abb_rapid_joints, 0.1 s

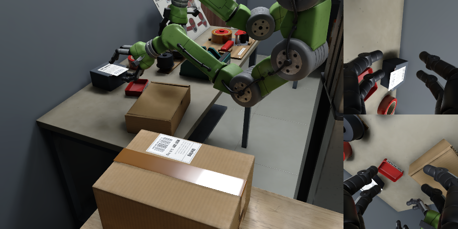R joints -2 -28 80 77 117 151 -11, 482 -188 213, 26 0 -97, -62 76 -17, 72, tips 19 -44 146, 18 44 146, -18 44 147, -18 -44 147. L joints -31 -4 35 80 138 68 7, 638 -42 167, 84 -11 -53, 53 -7 85, 58, tips 18 37 147, 18 -37 147, -18 -36 147, -18 36 147. Torso joints 789. Base. Camera 195 967 665, 21 -81 -55, -97 -22 -5
T_ROB_R: MoveAbsJ [-1.8,-28.3,80.5,76.7,117.1,150.6,-10.9], vmax, fine, tool0;
T_ROB_R: g_MoveTo 72.0;
T_ROB_R: Set_thumb [18.6,-43.8,146.4];
T_ROB_R: Set_index [18.4,44.2,146.4];
T_ROB_R: Set_middle [-18.4,43.9,146.7];
T_ROB_R: Set_ring [-18.4,-44.1,146.8];
T_ROB_L: MoveAbsJ [-31.4,-3.6,35.2,79.9,137.6,68.3,7.4], vmax, fine, tool0;
T_ROB_L: g_MoveTo 57.7;
T_ROB_L: Set_thumb [18.4,37.0,146.6];
T_ROB_L: Set_index [18.4,-36.8,146.7];
T_ROB_L: Set_middle [-18.4,-36.2,146.6];
T_ROB_L: Set_ring [-18.4,36.4,146.7];
Set_torso [789.3];
Set_base [0.0,0.0,0.0];

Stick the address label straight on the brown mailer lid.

T_ROB_R: g_MoveTo 72.7;
T_ROB_R: Set_thumb [18.7,-43.6,146.4];
T_ROB_R: Set_index [18.4,43.8,146.4];
T_ROB_R: Set_ring [-18.4,-43.7,146.7];
T_ROB_L: g_MoveTo 58.1;
T_ROB_L: Set_thumb [18.4,37.5,147.0];
T_ROB_L: Set_index [18.4,-37.3,146.7];
T_ROB_L: Set_middle [-18.4,-36.4,146.4];
T_ROB_L: Set_ring [-18.4,36.3,146.5];
Set_base [0.0,1.1,-0.4];
